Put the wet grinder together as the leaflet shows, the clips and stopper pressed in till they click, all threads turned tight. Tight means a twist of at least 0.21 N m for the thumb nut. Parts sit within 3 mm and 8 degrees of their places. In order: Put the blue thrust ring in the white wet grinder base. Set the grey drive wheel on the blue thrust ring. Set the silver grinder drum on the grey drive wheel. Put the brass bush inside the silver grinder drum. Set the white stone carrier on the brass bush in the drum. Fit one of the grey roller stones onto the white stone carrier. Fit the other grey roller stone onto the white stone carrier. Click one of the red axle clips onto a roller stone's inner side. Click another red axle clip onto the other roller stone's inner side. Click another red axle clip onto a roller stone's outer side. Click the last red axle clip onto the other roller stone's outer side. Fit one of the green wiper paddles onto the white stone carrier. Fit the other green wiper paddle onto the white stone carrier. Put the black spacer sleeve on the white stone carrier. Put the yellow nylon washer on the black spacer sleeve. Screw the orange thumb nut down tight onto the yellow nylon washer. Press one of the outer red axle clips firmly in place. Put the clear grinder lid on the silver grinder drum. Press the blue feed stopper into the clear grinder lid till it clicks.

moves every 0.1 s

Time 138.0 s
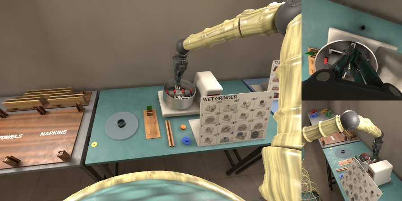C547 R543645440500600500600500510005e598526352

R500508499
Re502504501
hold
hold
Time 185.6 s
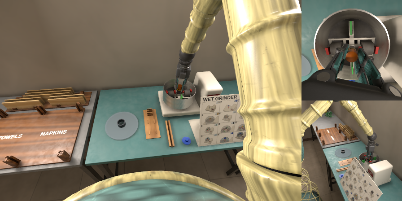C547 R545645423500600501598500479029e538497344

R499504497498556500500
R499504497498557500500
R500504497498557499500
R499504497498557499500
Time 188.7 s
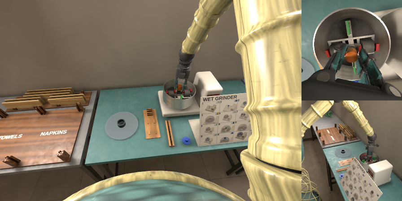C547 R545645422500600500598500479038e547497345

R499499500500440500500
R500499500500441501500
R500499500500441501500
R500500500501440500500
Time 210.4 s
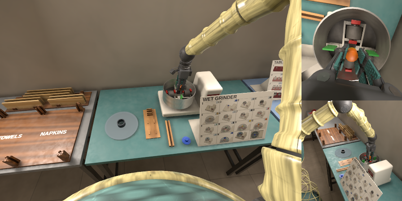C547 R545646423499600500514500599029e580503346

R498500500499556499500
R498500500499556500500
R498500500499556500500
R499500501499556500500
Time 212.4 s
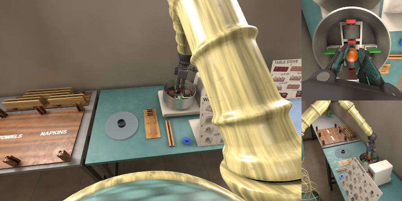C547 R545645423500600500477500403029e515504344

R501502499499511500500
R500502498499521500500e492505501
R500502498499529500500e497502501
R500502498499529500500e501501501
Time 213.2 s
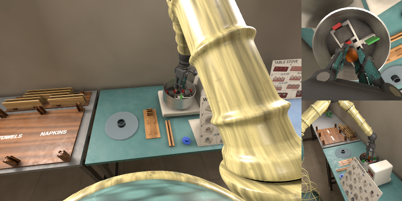C547 R545645423500600500434500425029e514504344

R500500500500500500500
hold
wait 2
R500500500500500500515
hold
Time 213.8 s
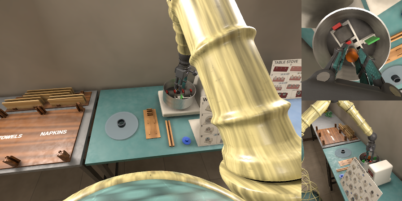C547 R545645423500600500434500425042e514504344

hold
hold
R499499499
R499496499
R499491499
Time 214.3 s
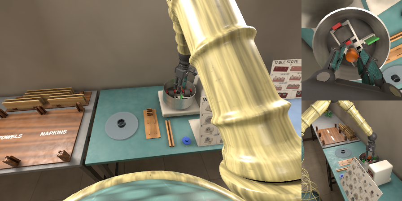C547 R545645423500600500434500425044e514504344

R498482499500497500500
R494475499500491500500
R484478499500483500500
R474486498500475500500
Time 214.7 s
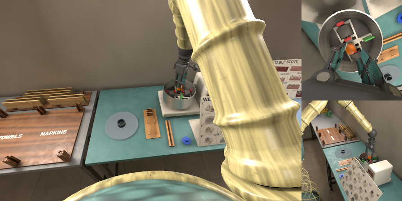C547 R542637423500600500445500417044e513498340

R469494499500470500500
R469501499500469500500
R478512499500470500500
R488524499500471500500
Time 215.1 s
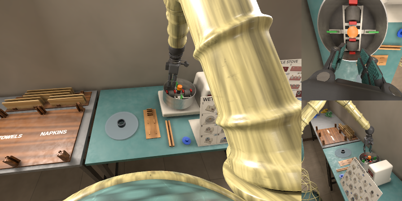C547 R531636422500600500481500402044e514496338

R495529499500477501500
R499527500500484501500
R499521500500492500500
R500515499500497500500
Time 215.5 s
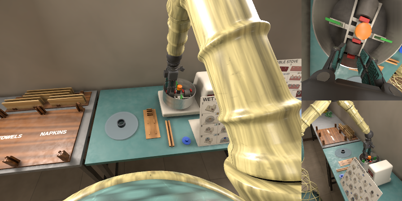C547 R529649422500600500513500401044e518501343

R499511499
R500507500
R500504500
hold
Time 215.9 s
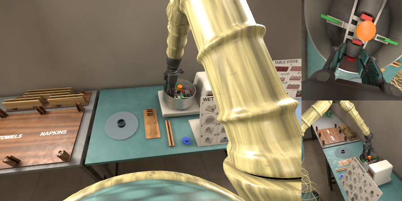C547 R529652422500600500513500401044e519504345

hold
hold
R500500498500500500477
R500500496
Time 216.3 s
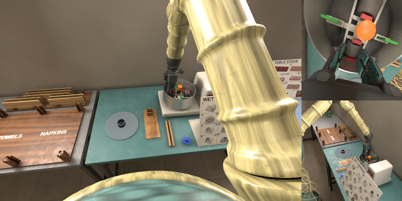C547 R529652421500600500513500401041e519503345

hold
hold
hold
hold
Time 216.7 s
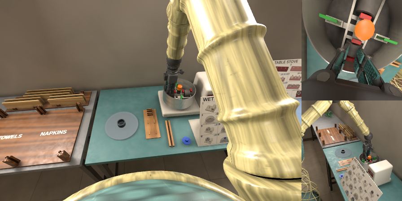C547 R529652421500600500513500401025e519503345

hold
hold
hold
hold
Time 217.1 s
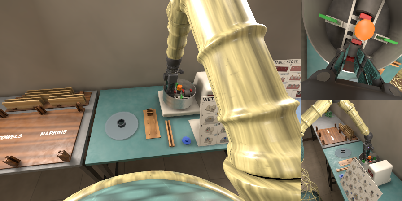C547 R529652421500600500513500401025e519503345

hold
hold
hold
hold
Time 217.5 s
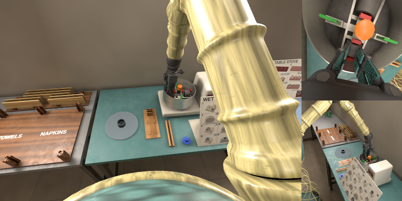C547 R529652421500600500514500401025e519503345

hold
hold
hold
hold
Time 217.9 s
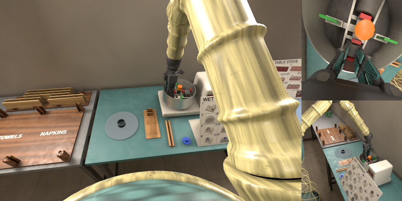C547 R529652421500600500514500401025e519503345

hold
hold
hold
R500499499
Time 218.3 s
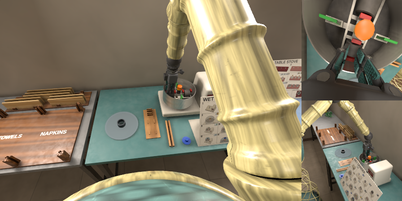C547 R529652421500600500514500401025e519503345

hold
hold
hold
hold
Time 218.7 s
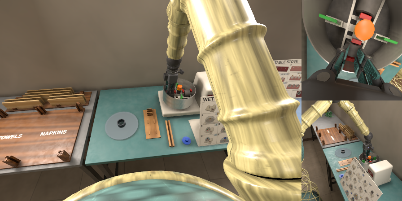C547 R529652421500600500514500401025e519503345

hold
hold
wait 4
Re508498501
Re521496503
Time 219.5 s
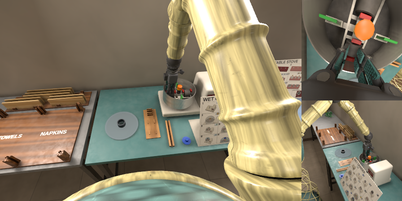C547 R529652421501600500514500401025e521503345

Re530495504
Re534495504
Re534496504
Re534498504
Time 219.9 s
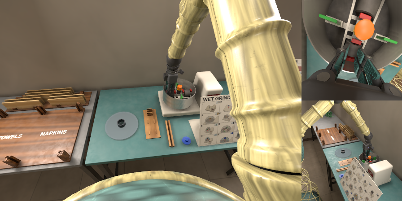C547 R529652421501600500514500401025e533501347

Re535499504
R500498500500501501500e535500503
Re535501503
Re535503503
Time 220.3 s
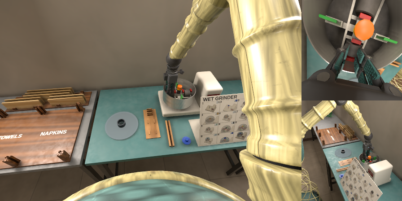C547 R529652421501600500513499401025e546501348

Re535504503
Re535505503
Re536507503
Re537509502
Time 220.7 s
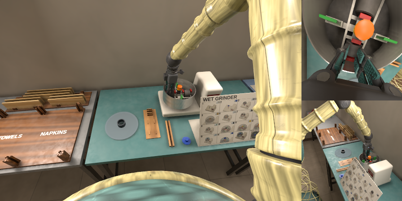C547 R529653421501600500513499401025e560504350

Re537511502
R500497500500500501540e530509501
R501497499500501501540e518504499
R501494498500501501539
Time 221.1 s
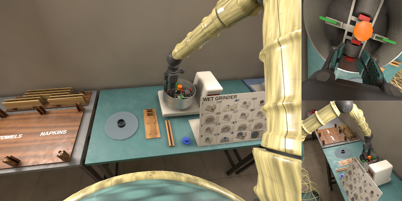C547 R529652421500600500512499401062e571507350

R499489499
R499479500
R499470500
R495466497e504481486
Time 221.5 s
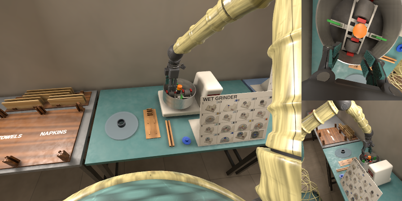C547 R529642421500600500512500401068e573502347

R487469492e499481487
R475482485e487484491
R459500478e472490497
R449513472e462495502
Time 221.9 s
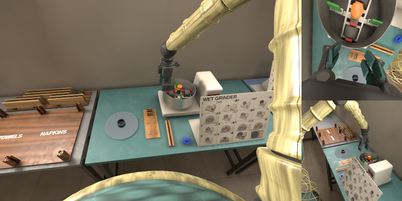C547 R516637413500600500512500401068e567496343

R447519471e458499504
R449521471e457501504
R449522470e456504504
R449522471e456505503
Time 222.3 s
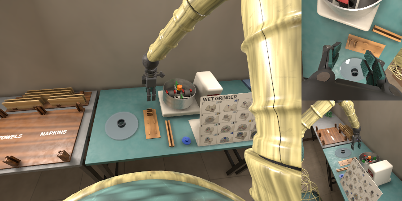C547 R497645402500600500512500401068e548496345

R449523470e454507501
R449522471e453508500
R449521471e453509498
R450522471e453511497
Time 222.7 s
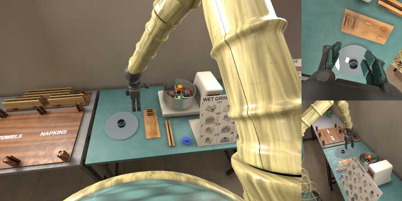C547 R475655390500600500512500401068e527500345

R450523470e454514497
R452524473e460517499
R458525476
R469523482500499501500
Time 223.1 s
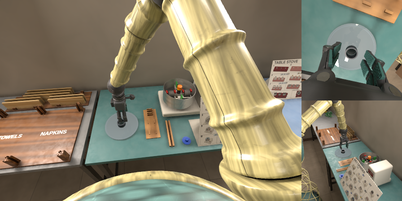C547 R453667377501600500512500401068e508507343

R482518489
R492511495
R498505499
hold
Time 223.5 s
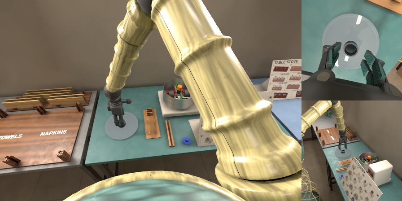C547 R450671375500600500513500401068e502511343

hold
hold
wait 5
R501505501
R501510502
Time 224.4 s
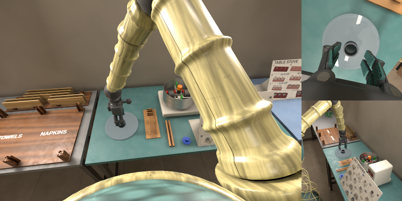C547 R450672376500600500513500401068e502511344

R501515502
R501518502e496515507
R500519501e496515507
R500517501
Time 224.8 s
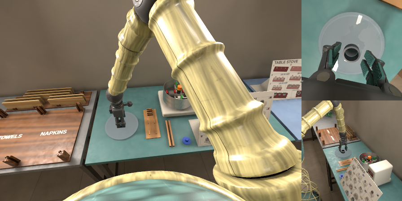C547 R450679377500600500513500401068e500517346

R500514500
R500511500
R500507499
hold
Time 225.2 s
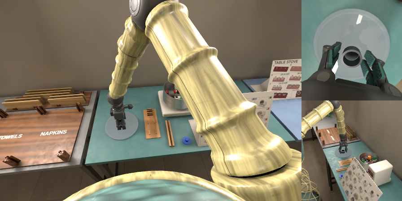C547 R450684377500600500513500401068e498521347

hold
hold
R500499500500500500474
hold
R500500500
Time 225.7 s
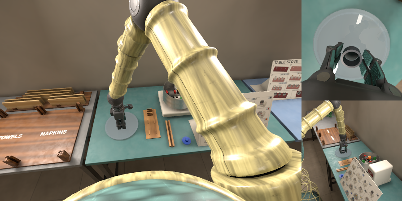C547 R450684377500600500513500401058e498521347

hold
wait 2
R501496500
R503490502
R510478505
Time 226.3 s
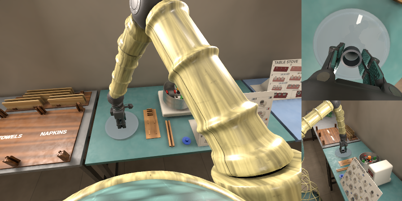C547 R451682377500600500513500401050e499519347

R520465509e530474499
R529454515e542467498
R536451517e548467497
R539452519e550468495
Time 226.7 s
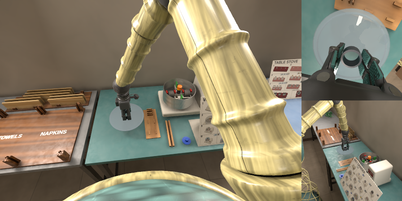C547 R462665382500600500513500401050e515506345

R541454520e551472495
R543456522e552475494
R546460523e551479493
R549463524e551483492
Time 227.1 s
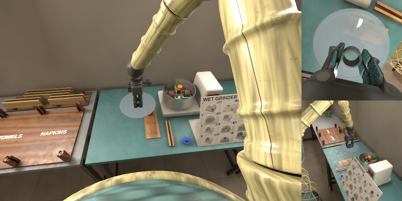C547 R480646391499600500513500401050e537495343

R550467525e550487493
R552471526e549491493
R554475526e547495494
R556480527e545498495
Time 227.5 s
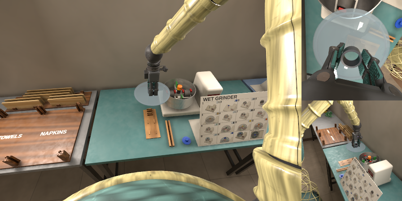C547 R503633402499600500513500401050e559490340

R556486527e543503497
R557491528501500499500e541507498
R558495528e539510499
R555500527e534513502
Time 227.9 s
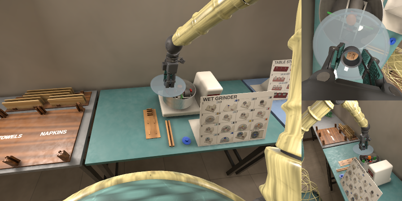C547 R524629412499600500513500401050e578493339

R551508525e529516504
R539513519e520516506
R524513512e511512506
R510509505e503507504
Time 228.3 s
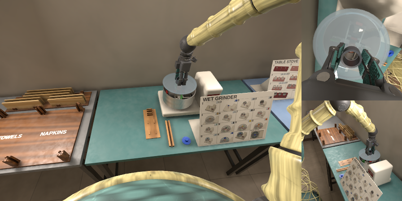C547 R544634422499600500513500401050e587500340

Re500503502
hold
hold
hold
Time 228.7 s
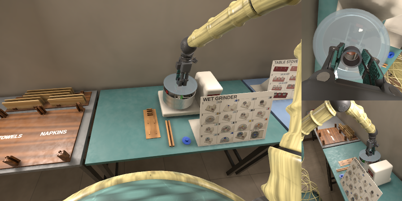C547 R545635423500600500513500401050e588500341

hold
hold
hold
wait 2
R500504500
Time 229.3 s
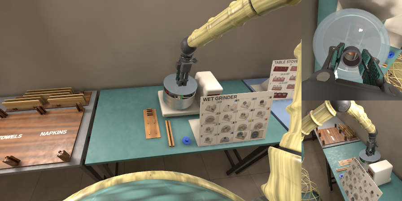C547 R545635423500600500513500401050e588500341

R500510499
R500514499
R500514499
R500513499
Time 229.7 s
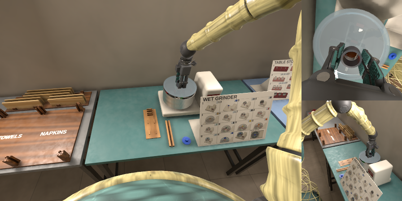C547 R546640423500600500513500401050e586503343

R500511499
R500508500
R500505500e502505503
R499503500
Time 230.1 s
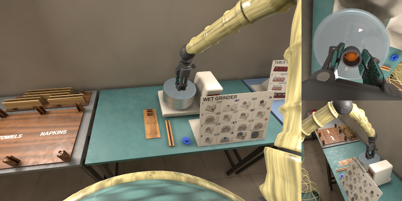C547 R546644423500600500513500401050e586505345

hold
hold
hold
R500500499500500500512
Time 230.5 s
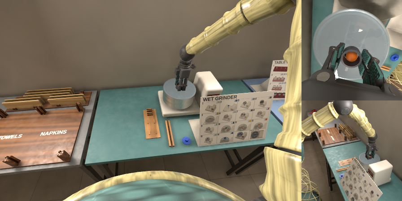C547 R546645423500600500513500401050e586505345

hold
hold
hold
R499495500
